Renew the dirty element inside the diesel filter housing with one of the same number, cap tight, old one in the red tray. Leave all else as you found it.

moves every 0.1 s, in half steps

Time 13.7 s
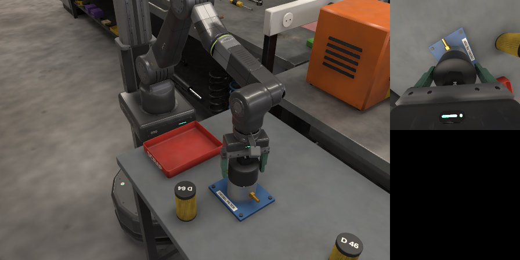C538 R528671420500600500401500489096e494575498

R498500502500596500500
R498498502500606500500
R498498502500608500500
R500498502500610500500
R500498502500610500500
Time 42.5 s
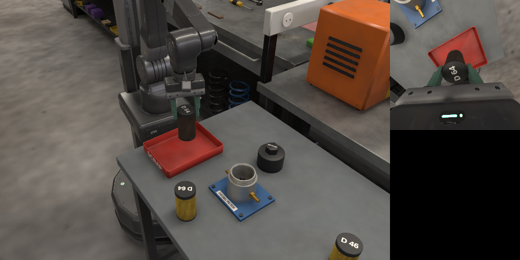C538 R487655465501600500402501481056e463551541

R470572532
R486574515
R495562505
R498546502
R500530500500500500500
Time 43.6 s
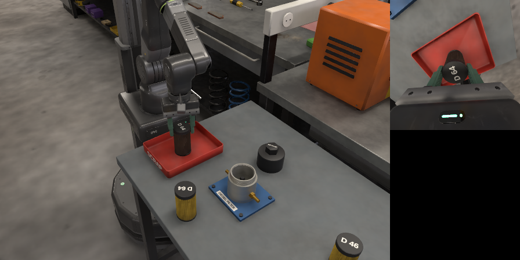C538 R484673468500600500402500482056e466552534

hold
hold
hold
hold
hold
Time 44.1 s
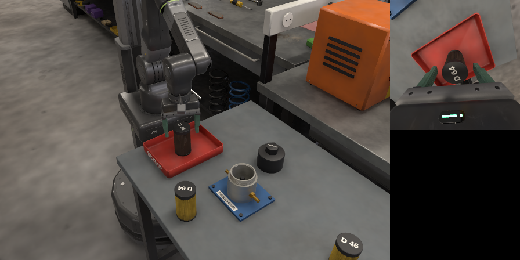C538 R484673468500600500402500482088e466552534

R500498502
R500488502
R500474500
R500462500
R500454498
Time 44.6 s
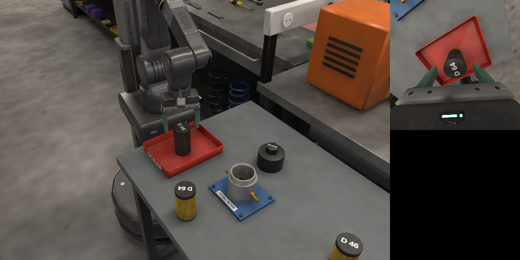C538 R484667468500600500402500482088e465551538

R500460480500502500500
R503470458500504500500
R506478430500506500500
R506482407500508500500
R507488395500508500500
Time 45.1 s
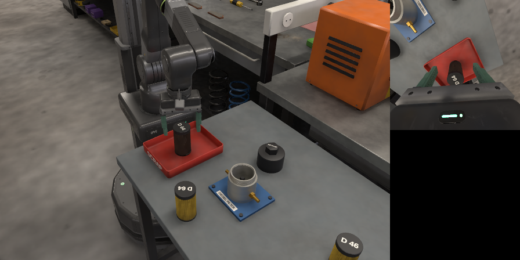C538 R485659450500600500401500487088e467553530

R508492393500508500500
R506494393500508500500
R506498393500508500500
R508500393498508500500
R507502397498508502500
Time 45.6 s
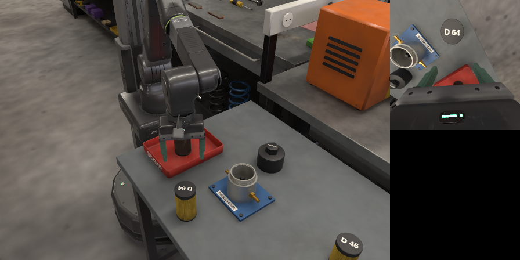C538 R487659420500600501400500494088e473563507

R505504405498508502500
R506508419498508500500
R504508446
R503508470
R501504488
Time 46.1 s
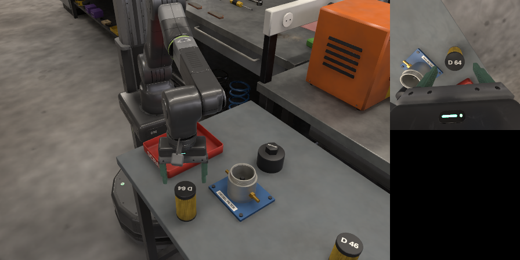C538 R488661404500600500400500499088e476573491

R500502498500502500500
hold
R500498502
R500500502
R500508502
R500520500
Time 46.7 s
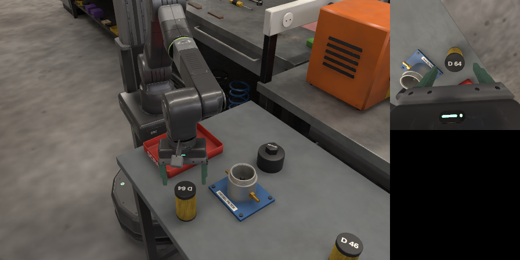C538 R488662403500600500400500500088e476574490

R500538500
R500552500
R500544502
R500528502
R500512502
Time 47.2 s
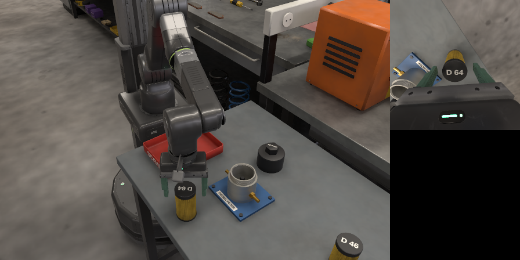C538 R488673403500600500400500500088e478576487

hold
R500498502
R500498502498500500460
R500498502500500500460
R502498502500500500460
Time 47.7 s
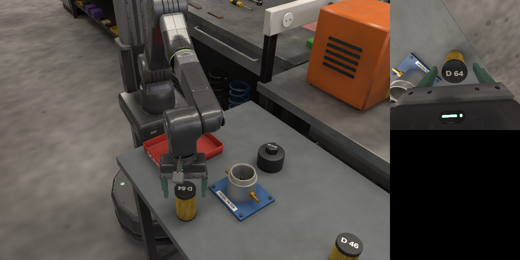C538 R488674403500600500400500500088e478577487

hold
R500498502500500500460
R500498502500500500460
R500498502500500500490
R500498502500500500490
R500498502500500500490
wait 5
R500486502
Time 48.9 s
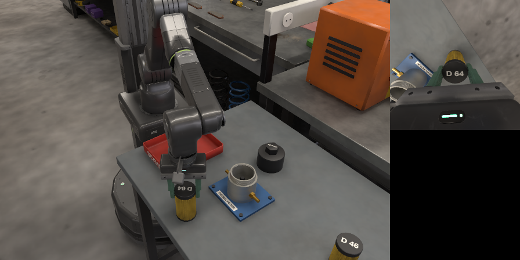C538 R488673403500600500400500500056e478577487

R502470502
R505444505498498500500
R514422509500496500500
R533410516500494500500
R554414524500490500500
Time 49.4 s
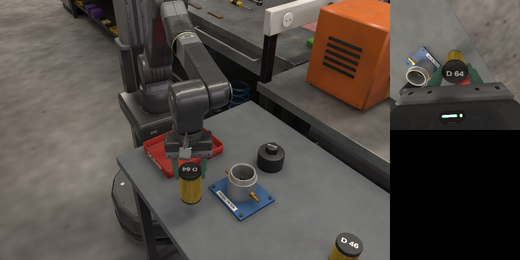C538 R493655405500600500400500496055e478572493

R573426533500484500500
R586444538500482500500
R593462541500482500500
R595476542500482500500
R589490541500482500500
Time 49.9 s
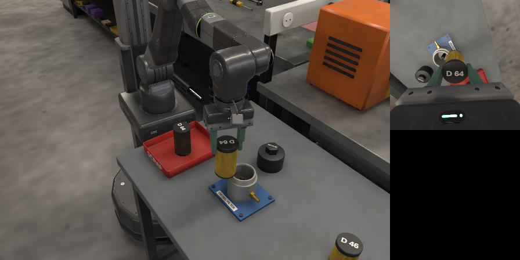C538 R518644415500600499402500479055e486569501

R578504536500484498500
R552512524500488498500
R526516514
R509510506500498500500
hold
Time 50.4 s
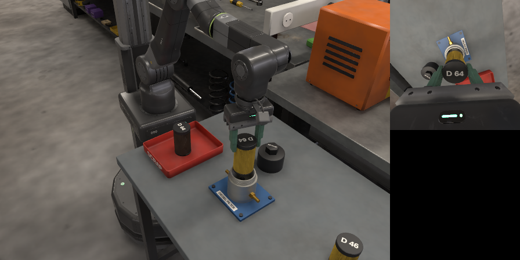C538 R528647420500600500404500472055e491570503

hold
hold
R498506502
R498516502
R500528502
R500536502
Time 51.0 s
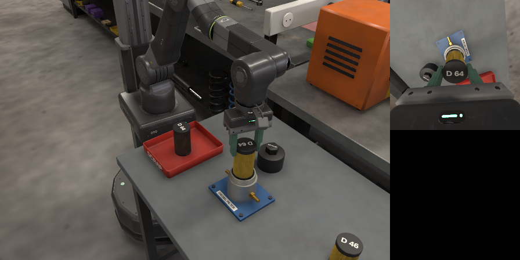C538 R528652420500600500404500472055e491570502

R499542504
R498542502
R498542502
R498540502
R500536502
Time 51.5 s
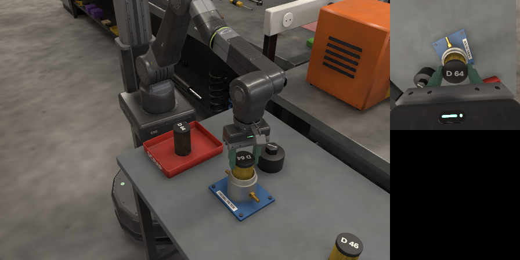C538 R528664420500600500404500472055e493572500

R500530502
R500524502
R498516502
R498506502
hold
hold
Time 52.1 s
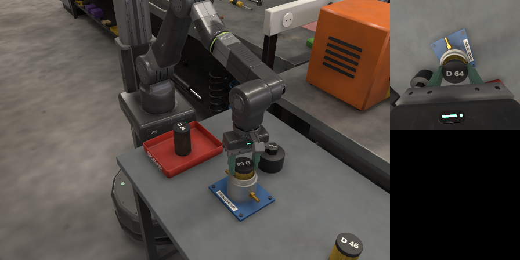C538 R528668420500600500404500472055e494574499

R500502502500500500532
hold
hold
hold
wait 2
R498498502
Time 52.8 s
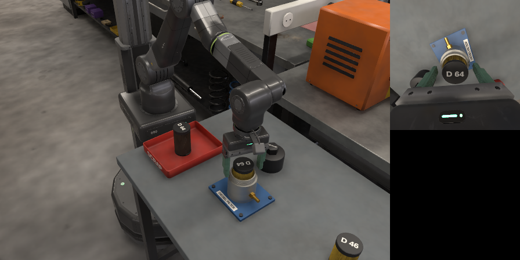C538 R528669420500600500404500472087e494574499

hold
R500492502
R500482502
R500470502
R498456502
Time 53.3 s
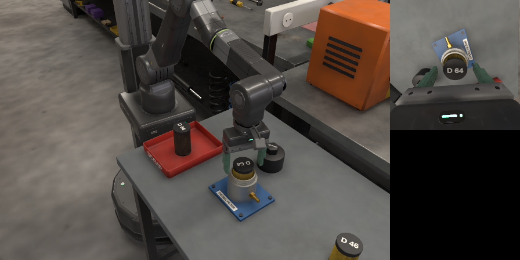C538 R528664420500600500404500472087e493573499

R503454507500498500503
R513460517500496500500
R529470535500492500508
R545480555500486500500
R556488570500482500510
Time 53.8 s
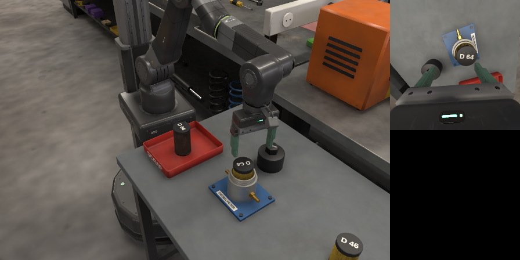C538 R536656429500600500407500464101e493569506

R561498577500482500500
R563510578500482500505
R563522576502482500500
R555532566500482498503
R540542552500486498500
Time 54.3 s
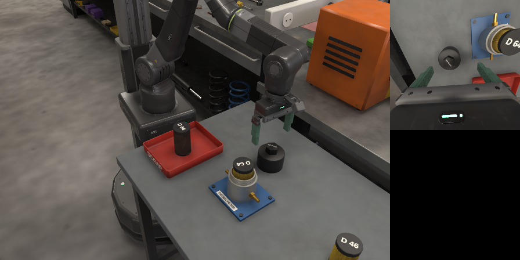C538 R552662448500600500414500449109e499567516

R523540534500492500500
R511532517
R503520507
hold
hold
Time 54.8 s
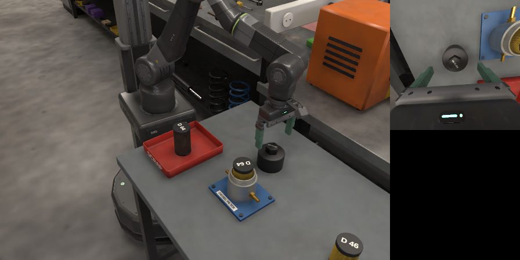C538 R555668452500600500415500447109e502568516

hold
hold
hold
R498498500
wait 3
R498506502
R498518502
R498534502
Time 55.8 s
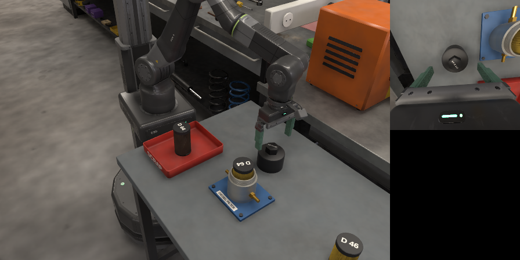C538 R555670451500600500415500447109e503569516

R498546502
R498556502
R498558502
R498556502
R498552502
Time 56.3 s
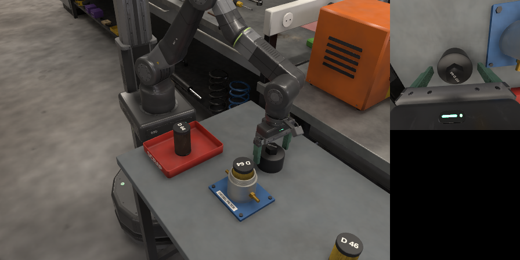C538 R555685451500600500415500447109e508574512

R498536502
R498522502
R498508502
R498502500
hold
R498498502500500500460
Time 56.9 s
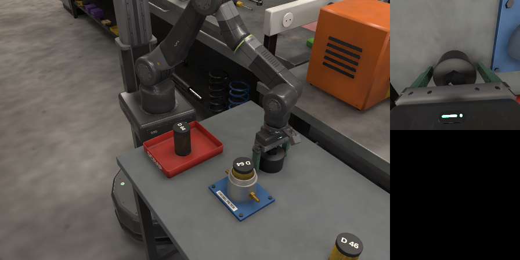C538 R555691451500600500415500447109e510576510

R498498502500500500460
R498498502500500498460
hold
R498498500500500500460
R500498500500500500460
R500498502500500500490
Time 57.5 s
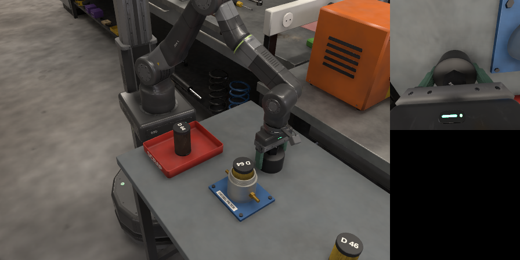C538 R555691451500600500415500447083e509576510

R498498502500500500490
R498498502500500500490
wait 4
R498488500
R498476500
R498454500
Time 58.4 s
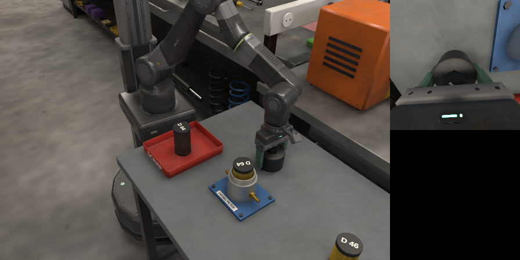C538 R555689451500600500415500447083e509575511

R496432499
R491414494500502500500
R485406486
R477406476500504500500
R471410467500508500500
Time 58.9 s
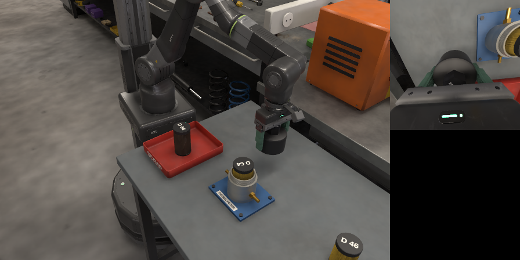C538 R552666448500600500414500448083e501568515

R465418457500510500500
R456430449500512500500
R448444441500514500500
R441460433500514502500
R438482429500516502500
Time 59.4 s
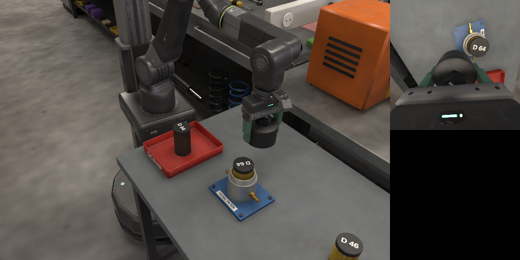C538 R539649433500600500409500459083e494567510

R442502432500516500500
R451524446500512500500
R465536463500508500500
R482534480
R492524492498502500500
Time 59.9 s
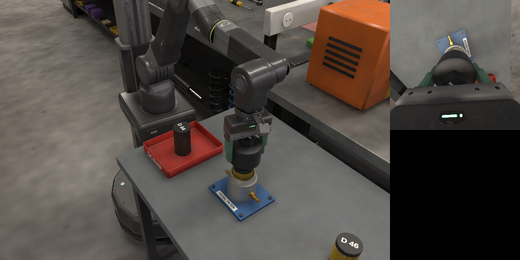C538 R528656420500600501405501468083e492571501

hold
hold
R500498502
hold
hold
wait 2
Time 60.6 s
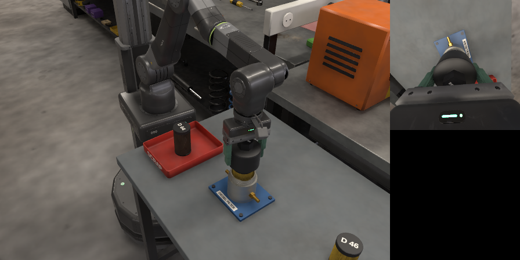C538 R528657420500600500405500469083e492572501

R501498504
hold
R500498502
hold
hold
R498504502
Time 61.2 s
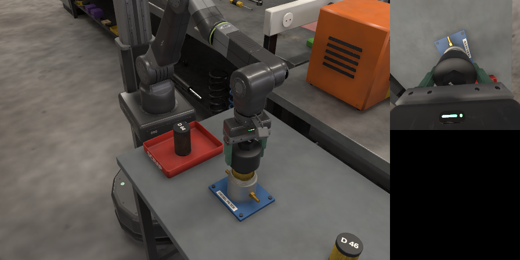C538 R528657420500600500405500469083e492571501

R498512502
R498520502
R498526502
R498528502
R500528502
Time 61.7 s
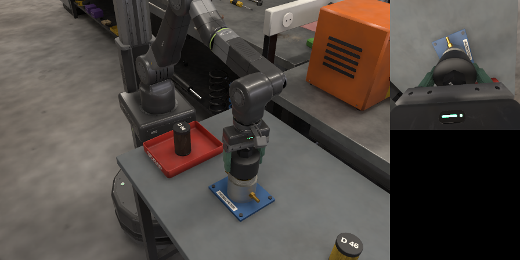C538 R528664420500600500405500469083e493573500

R500524502
R500522502
R500516502
R500512502500502500500
R496506501500516502500
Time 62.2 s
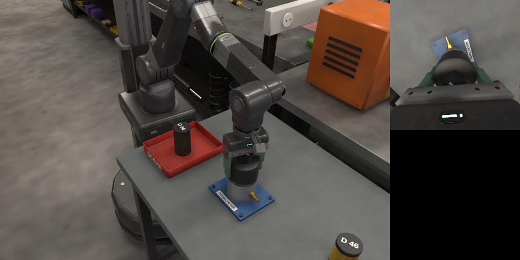C538 R528669420501600500404501471083e494574498

R498506502500536500500
R498506502500568500500
R498506502500596502500
R498506502500608502500
R496506501500612500500
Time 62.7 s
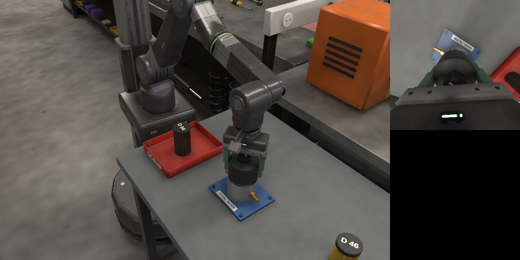C538 R528669420501600500411501546083e494574498

R496506501500612500500
R496506501500610500500
R496506501502610500500
R495504503502612500500
R495504503502612500500
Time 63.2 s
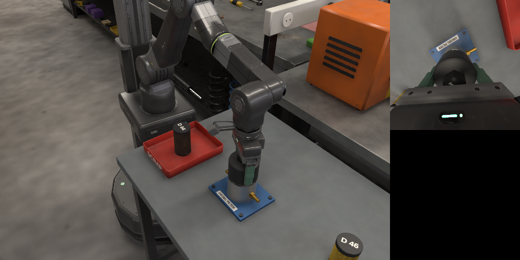C538 R528669420500600499495501600083e494574498

R495504503502610500500
R495504503502610500500
R495504503502612500500
R495504505502612500500
R495504505500610498500
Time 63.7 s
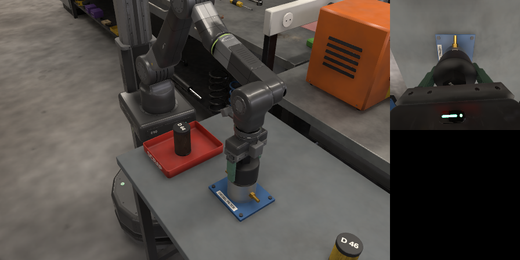C538 R528669419499600499584501554083e494574498

R495504505500610498500
R495504505500612498500
R497504505500612498500
R497502505500610498500
R497502505500610498500
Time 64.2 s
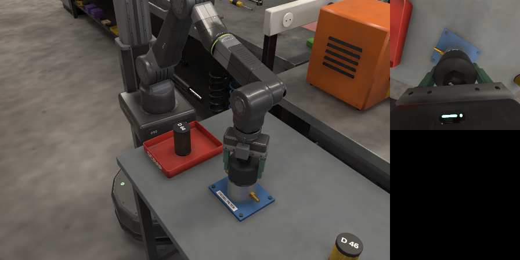C538 R528670419499600500589501455083e494574498

R497502505500610498500
R497502503500612498500
R499502504500612498500
R499502504500610498500
R499502504498610500500
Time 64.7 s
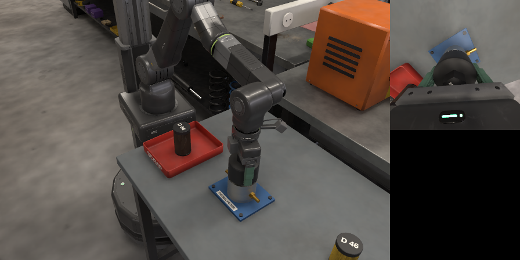C538 R528670420500600501506501400083e494575498

R499502504498612500500
R500502502498606500500
R500502502498580500500
R498504502498552500500
R498504502498526500500
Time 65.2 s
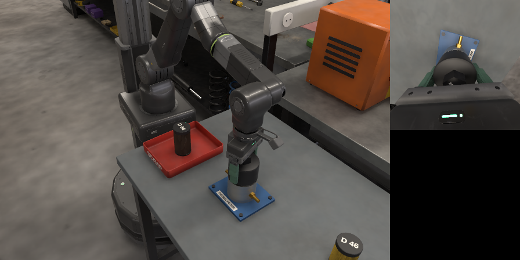C538 R528670420500600501437501422083e494574498

hold
hold
R498504502500502500513
hold
hold
